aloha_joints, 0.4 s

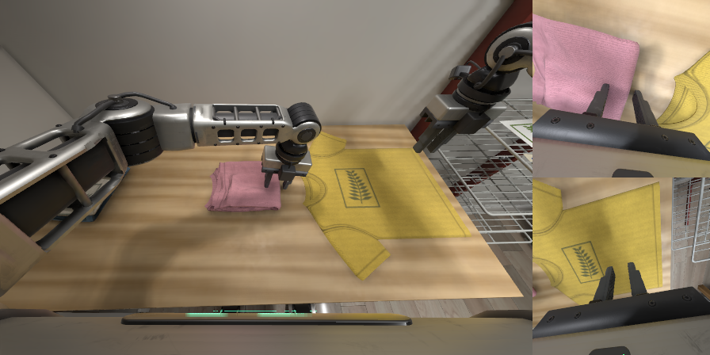R joints 97 70 -101 97 -88 86 -154, 437 -381 958, 0 0 -100, 2 -100 0, 24. L joints 74 1 -94 79 73 -93 -100, 408 -27 842, 0 19 -98, 2 -98 -19, 42. Torso joints 420. Base. Head 0 54. Camera 113 0 1283, 58 0 -81, 0 -100 0
[1.291, 0.022, -1.648, 1.373, 1.278, -1.628, -1.740, 0.39, 1.702, 1.214, -1.760, 1.688, -1.530, 1.499, -2.695, 0.22, 0.420, 0.000, 0.000, 0.000, 0.002, 0.949]

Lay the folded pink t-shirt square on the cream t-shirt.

[1.282, 0.023, -1.653, 1.368, 1.270, -1.618, -1.743, 0.39, 1.702, 1.213, -1.760, 1.688, -1.530, 1.499, -2.695, 0.22, 0.420, 0.000, 0.000, 0.000, 0.002, 0.949]
